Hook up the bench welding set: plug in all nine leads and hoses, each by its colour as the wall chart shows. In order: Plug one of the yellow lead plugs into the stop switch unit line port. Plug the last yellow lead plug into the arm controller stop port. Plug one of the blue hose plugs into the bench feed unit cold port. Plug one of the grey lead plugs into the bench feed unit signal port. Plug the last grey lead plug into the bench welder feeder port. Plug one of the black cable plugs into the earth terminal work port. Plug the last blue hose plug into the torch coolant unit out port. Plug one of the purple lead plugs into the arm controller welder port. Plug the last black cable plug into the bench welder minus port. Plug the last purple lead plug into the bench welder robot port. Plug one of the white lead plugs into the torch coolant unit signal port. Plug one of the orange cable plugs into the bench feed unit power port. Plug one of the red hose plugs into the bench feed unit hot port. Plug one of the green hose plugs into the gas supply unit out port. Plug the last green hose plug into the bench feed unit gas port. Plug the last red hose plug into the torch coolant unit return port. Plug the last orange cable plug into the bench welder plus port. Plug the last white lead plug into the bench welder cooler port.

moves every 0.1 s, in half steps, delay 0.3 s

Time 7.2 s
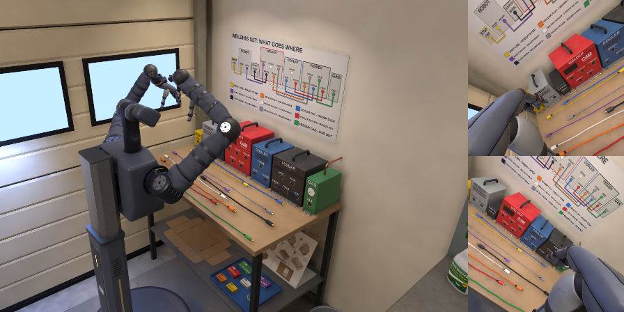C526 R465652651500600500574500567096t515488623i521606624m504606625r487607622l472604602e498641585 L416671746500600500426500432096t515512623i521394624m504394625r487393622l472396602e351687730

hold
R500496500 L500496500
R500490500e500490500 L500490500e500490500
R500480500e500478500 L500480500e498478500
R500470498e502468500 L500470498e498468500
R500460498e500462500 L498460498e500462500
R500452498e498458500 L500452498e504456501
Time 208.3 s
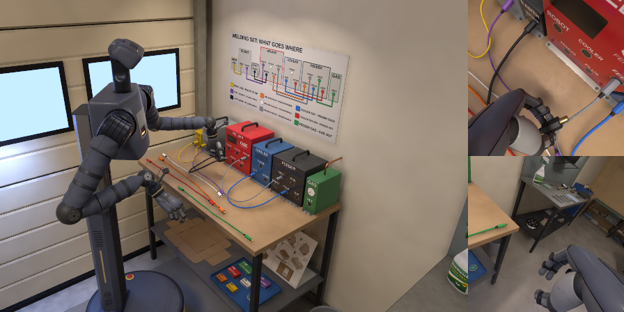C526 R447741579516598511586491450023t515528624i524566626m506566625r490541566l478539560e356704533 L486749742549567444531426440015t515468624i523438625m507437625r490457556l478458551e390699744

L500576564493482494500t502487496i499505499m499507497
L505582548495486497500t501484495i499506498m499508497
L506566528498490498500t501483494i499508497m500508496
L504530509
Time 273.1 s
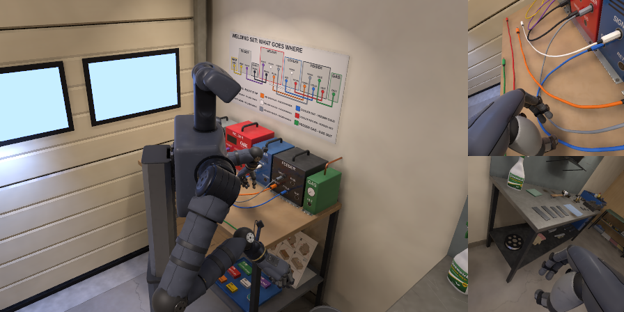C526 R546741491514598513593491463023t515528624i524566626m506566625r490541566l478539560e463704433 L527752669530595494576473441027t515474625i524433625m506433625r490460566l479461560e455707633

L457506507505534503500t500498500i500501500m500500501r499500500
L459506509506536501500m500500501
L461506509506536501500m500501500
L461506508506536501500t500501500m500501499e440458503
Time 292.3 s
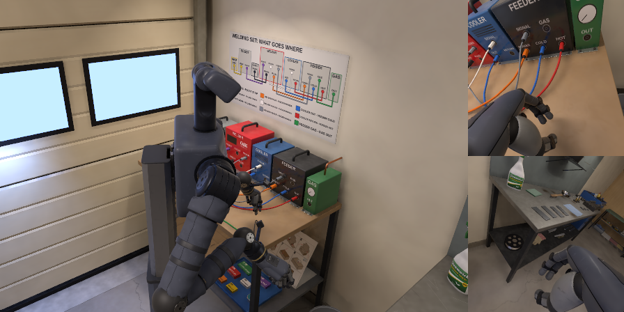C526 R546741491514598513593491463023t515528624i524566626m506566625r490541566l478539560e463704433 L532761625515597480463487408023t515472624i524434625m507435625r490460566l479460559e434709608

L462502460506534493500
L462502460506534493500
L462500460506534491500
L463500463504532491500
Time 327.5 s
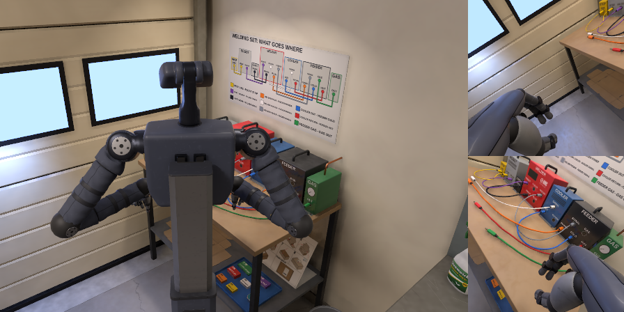C526 R506741609487598514537491593023t515528624i524566626m506566625r490541566l478539560e564705523 L407740594508598518562509422023t515472624i523434625m506434625r490460566l479461559e362701510

B500500575
B500500573
B500500571
B500500568
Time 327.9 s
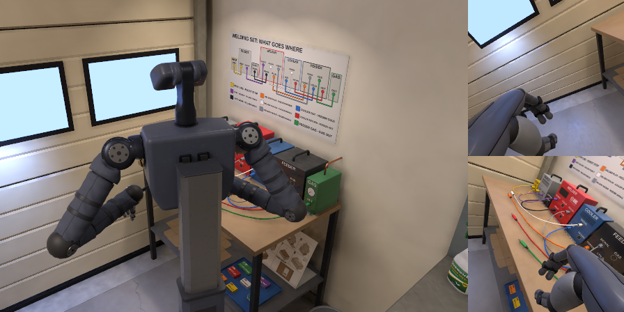C526 R483741617484598510510491599023t515528624i524566626m506566625r490541566l478539560e562705552 L392740575503598519581509442023t515472624i523434625m506434625r490460566l479461559e373701479

B500500564
B500500560
B500500557
B500500554
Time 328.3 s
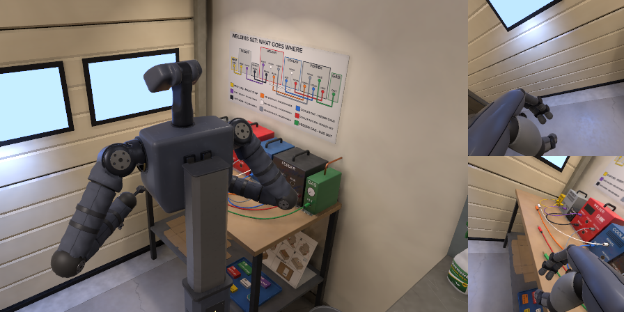C526 R465741618482598507490491599023t515528624i524566626m506566625r490541566l478539560e555705571 L384740559499598520591509460023t515472624i523434625m506434625r490460566l479461559e386701461

B500500551
B500500547
R502500500 B500500543
L502500502 B500500538
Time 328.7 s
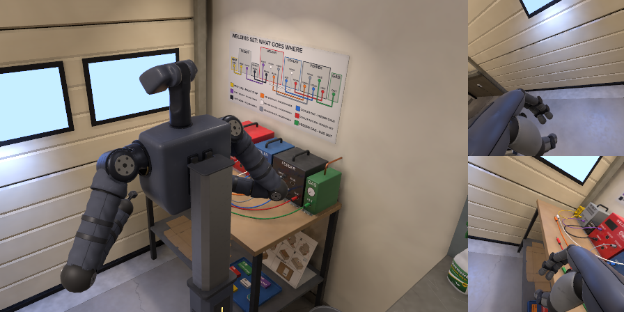C526 R450741616481598504473491596023t515528624i524566626m506566625r490541566l478539560e547705585 L381740544496598519597509476023t515472624i523434625m506434625r490460566l479461559e399701448

B500500534
B500500530
B500500525
B500501520
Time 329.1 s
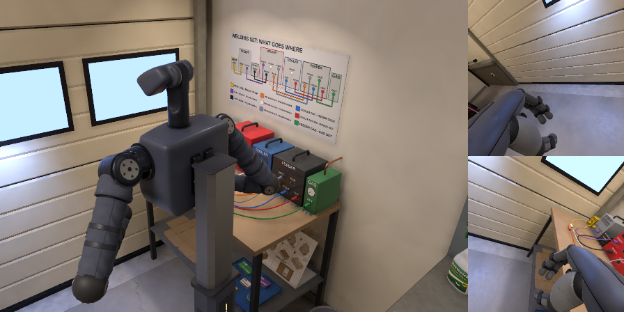C526 R441741614481598502463491592023t515528624i524566626m506566625r490541566l478539560e541704593 L380740535494598519599509486023t515472624i523434625m506434625r490460566l479461559e407702442

B500501516
B500501512
B500501507
B501501501
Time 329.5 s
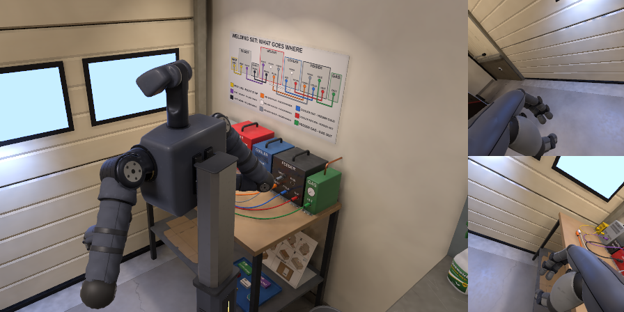C526 R435741612481598500456491589023t515528624i524566626m506566625r490541566l478539560e536704599 L380740529493598518599509494023t515472624i523434625m506434625r490460566l479461559e414702438

B506500491
B515500475
R499502504 L495502505 B524500458
B532499444
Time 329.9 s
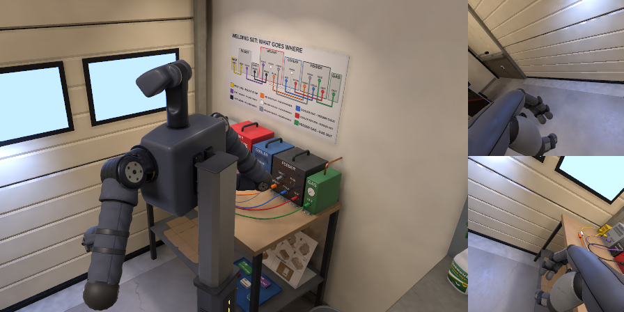C526 R434741612481598500455491589023t515528624i524566626m506566625r490541566l478539560e534704600 L379740528492598518599509495023t515472624i523434625m506434625r490460566l479461559e415702437

L494502507498502500500 B537498433
L499500504 B541497428
B541497429
B539498434
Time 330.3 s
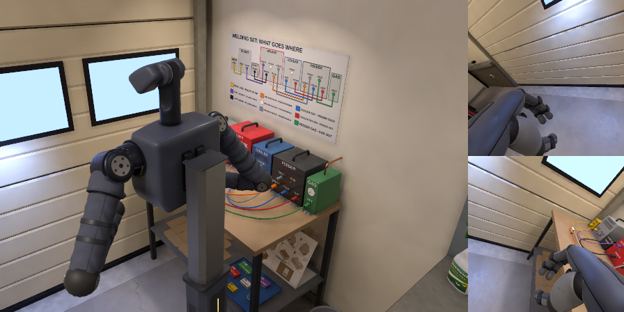C526 R436741624481598503469491595023t515528624i524566626m506566625r490541566l478539560e534704597 L369741550495598519597509479023t515472624i523434625m506434625r490460566l479461559e391702454

B535498442
B528498451
B519499466
B510499485
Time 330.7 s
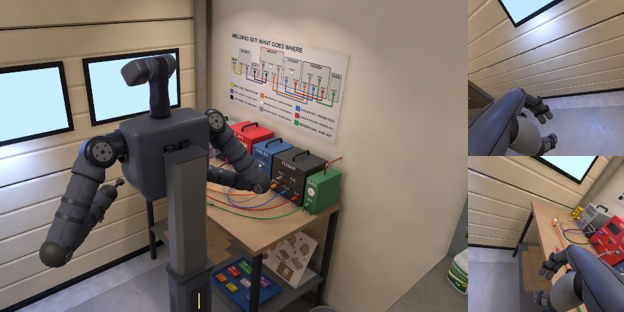C526 R441741638482598506486491599023t515528624i524566626m506566625r490541566l478539560e533704594 L362741576499598519592509462023t515472624i523434625m506434625r490460566l479461559e369702475

R501498494 L504498493
hold
hold
hold
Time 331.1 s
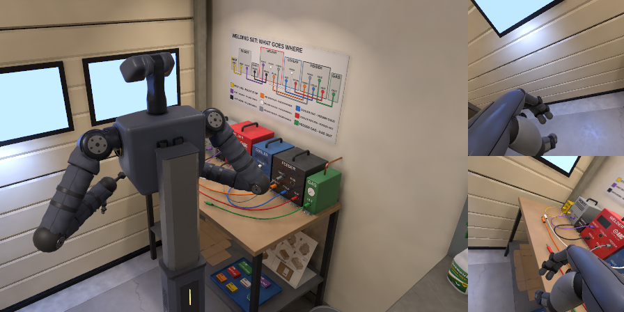C526 R444741644483598507495492600023t515528624i524566626m506566625r490541566l478539560e532704592 L360741589500598519588509454023t515472624i523434625m506434625r490460566l479461559e356702491

hold
hold
hold
R539518517498514502500 B500500500
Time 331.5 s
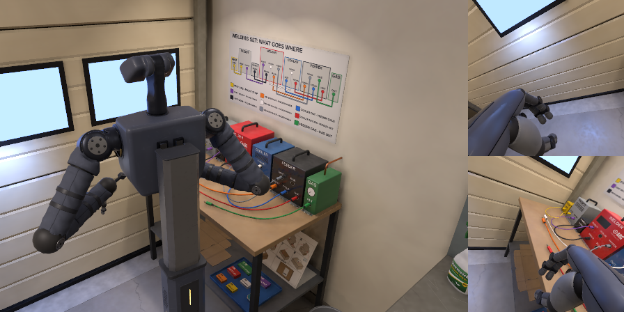C526 R444741643483598508495491599023t515528624i524566626m506566625r490541566l478539560e532704592 L360741589500598519589509455023t515472624i523434625m506434625r490460566l479461559e357702491

R575540538495530505500
R590548545495534505500e542458489
R590546547497534505500e535464492
R590544545497536505500e525470487
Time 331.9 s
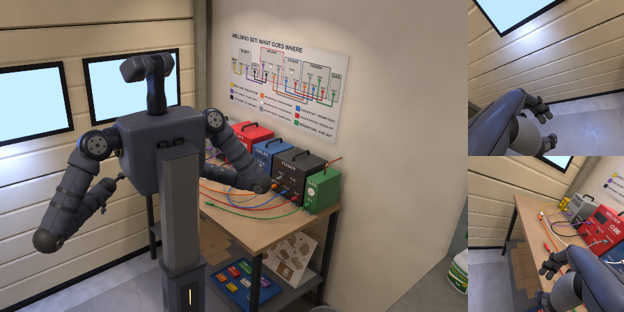C526 R452745647482598507506494600023t515528624i524566626m506566625r490541566l478539560e536700591 L360741588500598519589509455023t515472624i523434625m506434625r490460566l479461559e357702491

R589544543497536505500e518476486
R587546542497534505500
R581542541497532505500
R551526526498520502500
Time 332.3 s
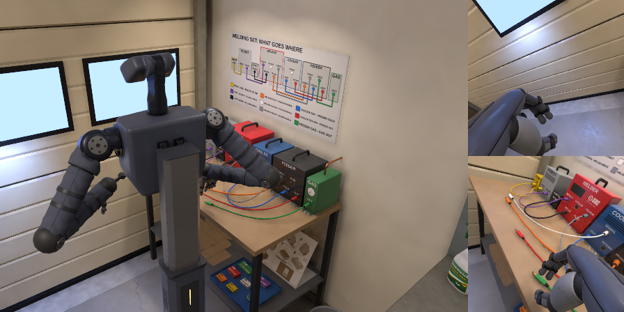C526 R472756658479597509532498595023t515528624i524566626m506566625r490541566l478539560e542693589 L360740589500598519589509454023t515472624i523434625m506434625r490460566l479461559e357702491

R519508508500508500500
hold
hold
hold
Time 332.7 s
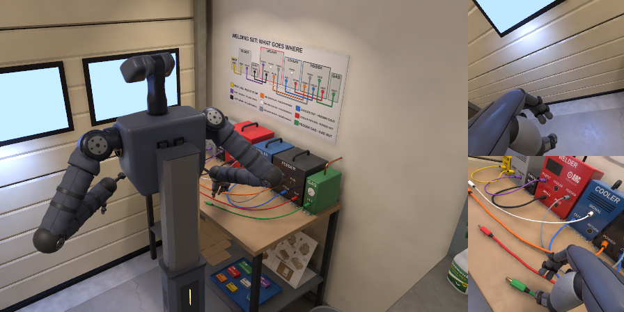C526 R483762663478597511546500589023t515528624i524566626m506566625r490541566l478539560e543692587 L360740589500598519589509455023t515472624i523434625m506434625r490460566l479461559e357702491

hold
R472524516494504488500
R447548527488510479500e427586551
R454560522491508484500e433570540
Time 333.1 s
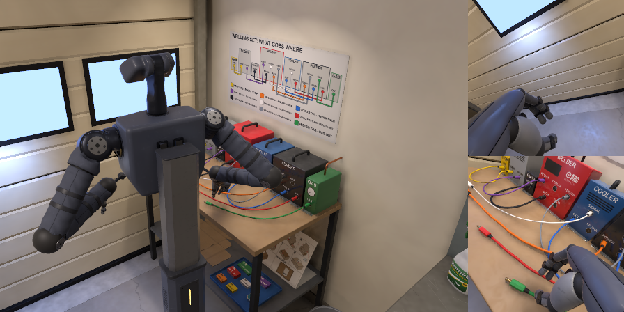C526 R483761663478597511546500589023t515528624i524566626m506566625r490541566l478539560e543692586 L360741589500598519589509455023t515472624i523434625m506434625r490460566l479461559e357702491

R477564509495502493500
R496554501
R500536498
R502518498
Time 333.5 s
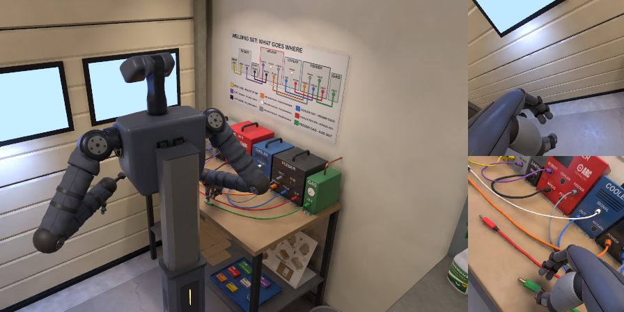C526 R475774667490599506551500586023t515528624i524566626m506566625r490541566l478539560e530706594 L360741589500598519589509455023t515472624i523434625m506434625r490460566l479461559e357702491

hold
hold
Rt500505500i499494500m500497501
hold
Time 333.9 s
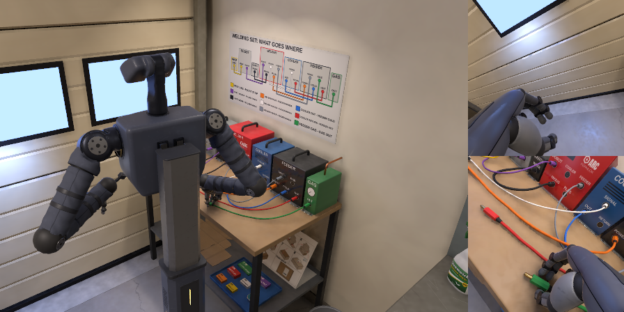C526 R475778667489599507550499586022t515528624i524566626m506565624r490541566l478539560e528707594 L360740588500598519589509455023t515472624i523434625m506434625r490460566l479461559e357702491

Rt500505500i500493500m500496501
Rt500505500i500494500m500496501
Rt500499500i500499500m500496501
Rm500496500
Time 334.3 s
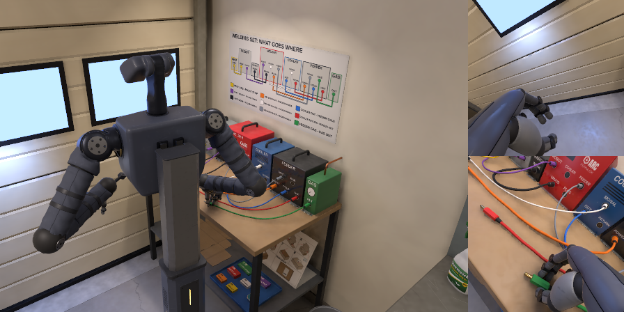C526 R475778668490599507550499586014t515532625i524560626m506562625r490541566l478539560e528707593 L360741589500598519589509455023t515472624i523434625m506434625r490460566l479461559e357702491

Rt501507498i499495498m500499499
Rt501516495i499491497m500497498r500500498l500501498
Rt502522493i498488497m500494498r500500497l501500497
Rt502523492i498488496m499493497l501501497
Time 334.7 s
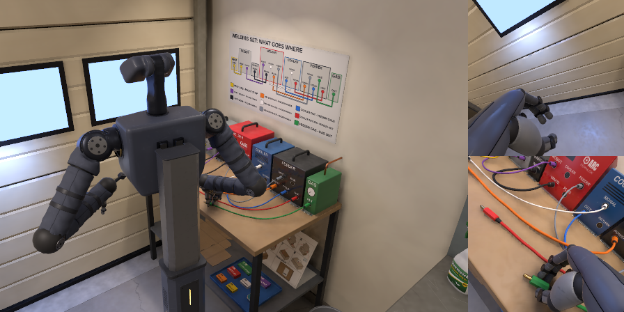C526 R475778668490599507550499586013t515531625i524559626m506559625r490541566l478539560e528707593 L360741589500598519589509455023t515472624i523434625m506434625r490460566l479461559e357702491

Rr500500497l501501498
Rr500500497l500500498
Rl500500498
Rt503521493r500500497l500500498
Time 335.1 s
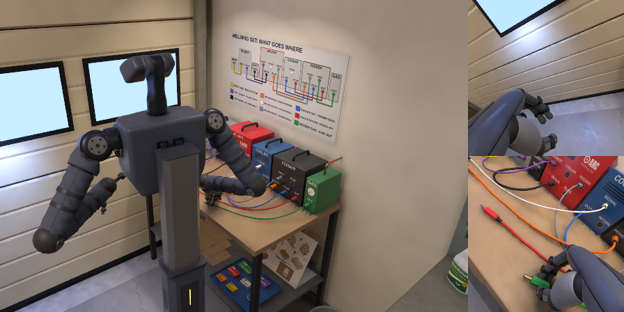C526 R475778667489599507550500586010t514533624i524557626m506559624r490541563l479540556e528707593 L360741589500598519589509455023t515472624i523434625m506434625r490460566l479461559e357702491

hold
R500494498r500501497l500501498
R500474498
R508452502498508500500
R518440502496520501500t504522492r499501498l500501498e510492500
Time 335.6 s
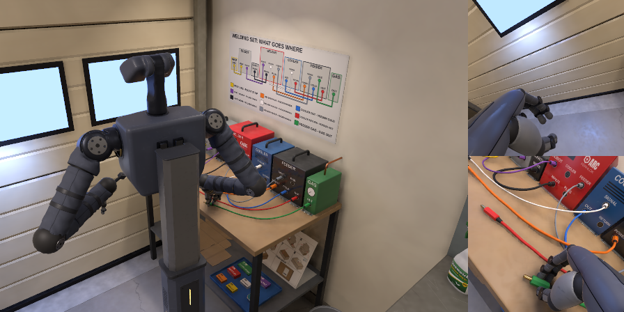C526 R475778667489599507551500586009t514533624i524557626m506559624r490541559l479540554e528707593 L360741589500598519589509455023t515472624i523434625m506434625r490460566l479461559e357702491

R526442504495528505500
R532454505495534505500
R534466506493536505500
R534470506492536506500
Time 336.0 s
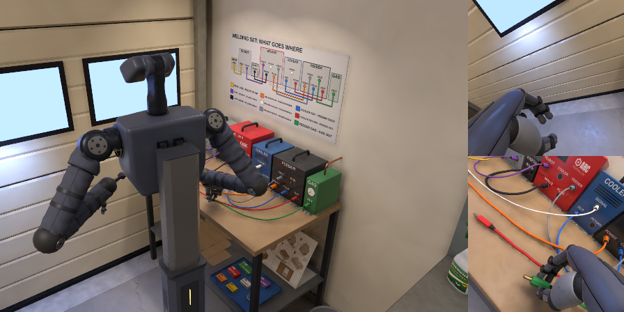C526 R477770667489599506557501582010t514533624i524557626m506559624r490542557l478541552e530706593 L360740589500598519589509455023t515472624i523434625m506434625r490460566l479461559e357702491

R536472506494536507500
R536474506495538505500e486510499
R534476506495538505500i497488495r500501500e485510503
R534478506496536507500e484510500
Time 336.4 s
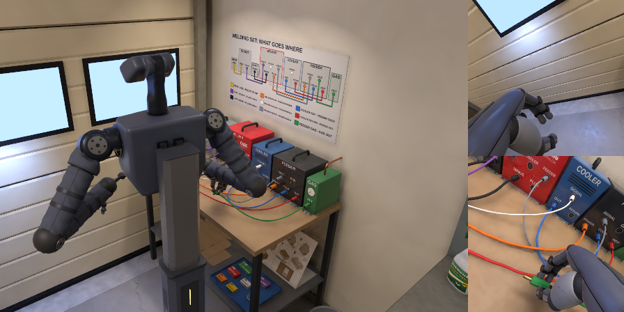C526 R485760669485599504578509562010t514533624i524557626m506559624r490542556l478542551e527708590 L360741589500598519589509455023t515472624i523434625m506434625r490460566l479461559e357702491

R536478504496536507500e484512498
R538478503496536507500e484512500
R538480503498536508500e484510500
R542480504499536506500
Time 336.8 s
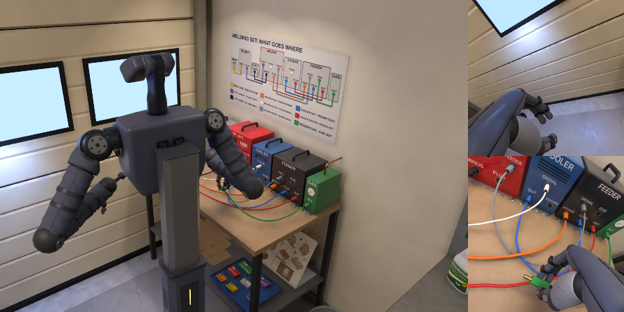C526 R493755670481598506592515537010t514533624i524557626m506559624r490543556l478542551e524710590 L360741589500598519589509455023t515472624i523434625m506434625r490460566l479461559e357702491

R547482503499536506500
R549484501498538508500t505521492
R551486500500538508500
R556488498500536508500
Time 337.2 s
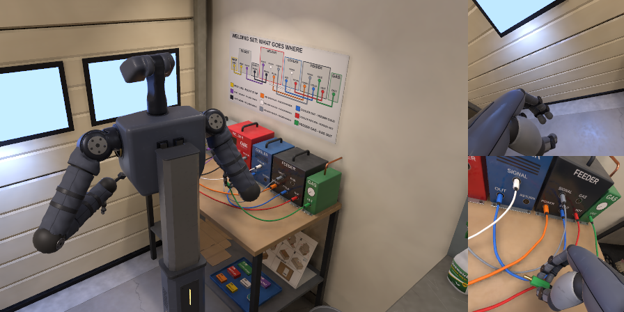C526 R502750670478597510597521510010t514533624i524557626m506559624r490543556l478542551e520712590 L360740589500598519589509455023t515472624i523434625m506434625r490460566l479461559e357702491

R562490498500536508500e496502499
R568492497503536507500
R577498493503536507500
R588502492503536507500
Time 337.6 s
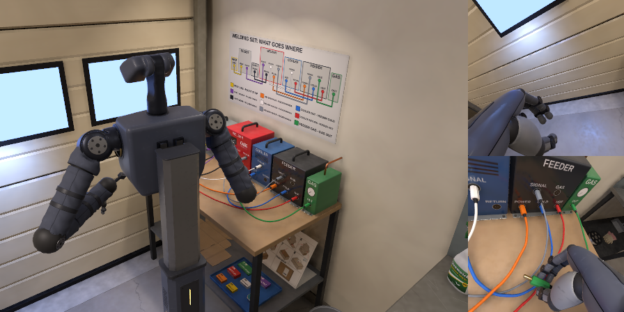C526 R514747671475595517594528483010t514533624i524557626m506559624r490543556l478542551e517713590 L360741589500598519589509455023t515472624i523434625m506434625r490460566l479461559e357702491

R597504489503536507500
R603508489503536505500e514494503
R605512489505536505500e517492506
R607514490505536505500e515492514
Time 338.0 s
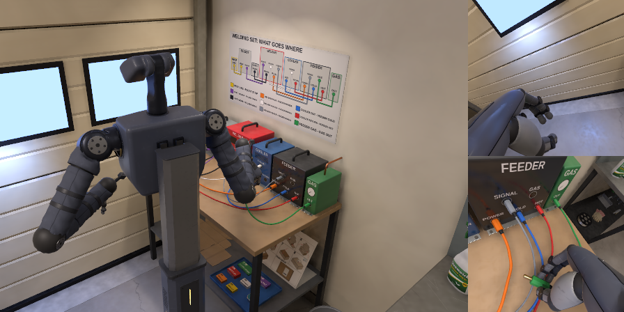C526 R532747669475593526584534458010t514533624i524557626m506559624r490543556l478542551e517714590 L360741589500598519589509455023t515472624i523434625m506434625r490460566l479461559e357702491

R602516493505534505500e517494522
R596520502503530503500e520492529
R569516504503522503500
R532506503502510500500
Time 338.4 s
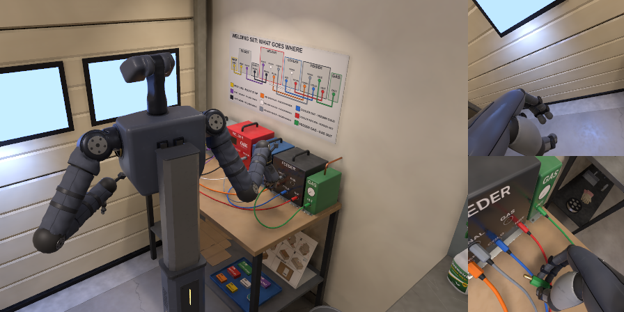C526 R555750667479591536568540438010t515533624i524557626m506559624r490543556l478542551e521712593 L360740589500598519589509455023t515472624i523434625m506434625r490460566l479461559e357702491

hold
hold
Rt505521493i497487495
hold
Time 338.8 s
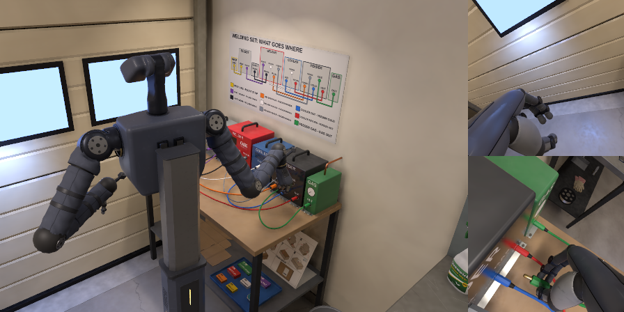C526 R568752668481590540559543431010t515533624i524557626m506559624r490543556l478542551e523711596 L360740589500598519589509454023t515472624i523434625m506434625r490460566l479461559e357702491

R504500501500502500500
R522500513498508502500
R539498525495512505500
R539498527497508503500
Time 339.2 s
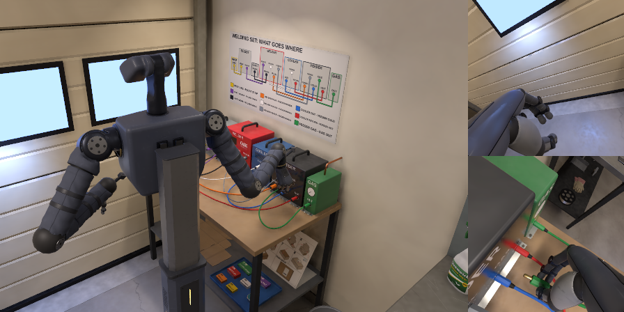C526 R567752668482590540559542431010t515533625i524557626m506559624r490543556l478542551e523711596 L360741589500598519589509455023t515472624i523434625m506434625r490460566l479461559e357702491

R528500523
R515500514500502500500
R508498508
R507498506
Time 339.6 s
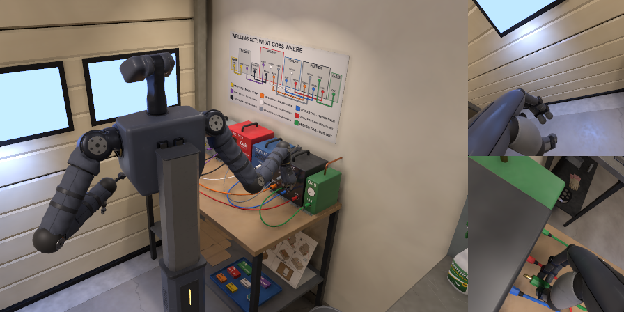C526 R574752672482590539553542427010t515533625i524557626m506559624r490543556l478542551e527709604 L360741589500598519589509455023t515472624i523434625m506434625r490460566l479461559e357702491

R507500506
R509500506
R509500506
R507498506
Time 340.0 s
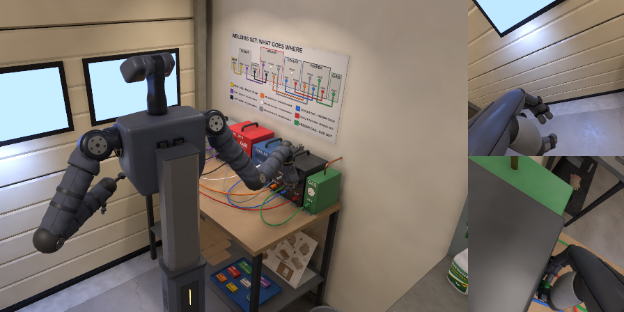C526 R577752675483590539553542426010t515533625i524557626m506559624r490543556l478542551e528707607 L360741589500598519589509455023t515472624i523434625m506434625r490460566l479461559e357702491

hold
hold
hold
R507500506t507526490i497485494m500492497
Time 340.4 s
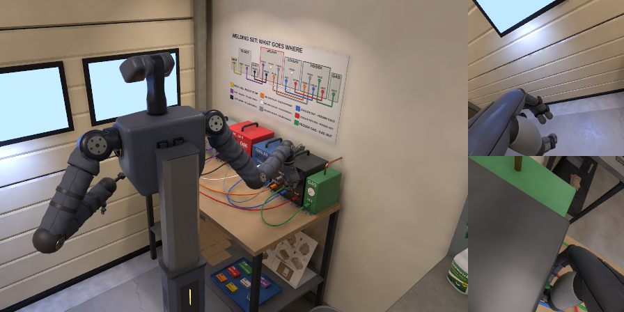C526 R578752675482590539553542426010t514533625i523557626m506559624r490543556l478542551e529707608 L360741588500598519589509455023t515472624i523434625m506434625r490460566l479461559e357702491

R508498508t508537482i496479491m500486494l500500501
R509498512t509538481i496479490m500485493
R509498516t509538480i496478489m499484492
R510496519i494477489
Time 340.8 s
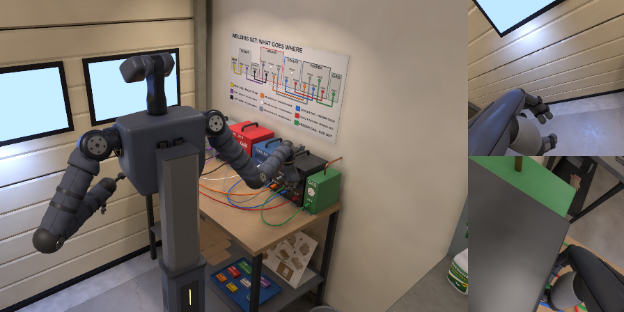C526 R578752675482590539553542426009t513534624i523557626m506559625r490543556l478542551e529707609 L360741588500598519589509455023t515472624i523434625m506434625r490460566l479461559e357702491

R512494521
R514496522
R515498522
R515496522t508537481i498478490m499483491l501500499
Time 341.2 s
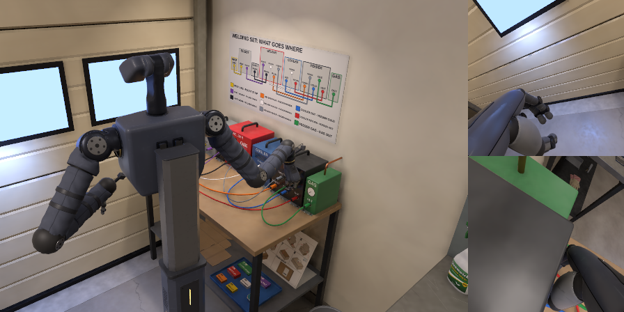C526 R579752677482591539552542426008t512535624i522557626m506559625r490543556l478542551e530706611 L360741588500598519589509455023t515472624i523434625m506434625r490460566l479461559e357702491

R517496524
hold
hold
hold
